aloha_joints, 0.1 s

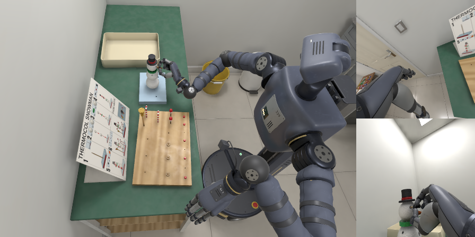R joints 22 54 -48 107 -57 -95 135, 559 -433 204, 87 -46 -19, -15 -60 78, 1, tips 17 34 106, 18 56 108, 7 44 67, -10 42 60, -21 40 55. L joints 96 69 -65 124 72 -105 70, 462 316 349, 0 0 -100, -92 -38 0, 96, tips 15 12 123, 21 -106 124, 4 -106 125, -13 -107 122, -28 -104 102. Torso joints 691. Base. Camera 619 469 1090, -12 -53 -84, -99 11 7
[1.672, 1.198, -1.128, 2.171, 1.265, -1.825, 1.222, 1.00, 0.015, 0.012, 0.123, 0.021, -0.106, 0.124, 0.004, -0.106, 0.125, -0.013, -0.107, 0.122, -0.028, -0.104, 0.102, 0.386, 0.934, -0.844, 1.867, -0.993, -1.653, 2.358, 0.01, 0.017, 0.034, 0.106, 0.018, 0.056, 0.108, 0.007, 0.044, 0.067, -0.010, 0.042, 0.060, -0.021, 0.040, 0.055, 0.691, 0.000, 0.000, 0.000]

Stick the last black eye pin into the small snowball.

[1.672, 1.198, -1.128, 2.169, 1.265, -1.825, 1.222, 1.00, 0.015, 0.012, 0.123, 0.021, -0.106, 0.124, 0.004, -0.106, 0.125, -0.013, -0.107, 0.122, -0.028, -0.104, 0.102, 0.387, 0.933, -0.844, 1.864, -0.992, -1.649, 2.359, 0.00, 0.016, 0.035, 0.106, 0.020, 0.052, 0.106, 0.007, 0.044, 0.067, -0.010, 0.042, 0.060, -0.021, 0.040, 0.055, 0.691, 0.000, 0.000, 0.000]
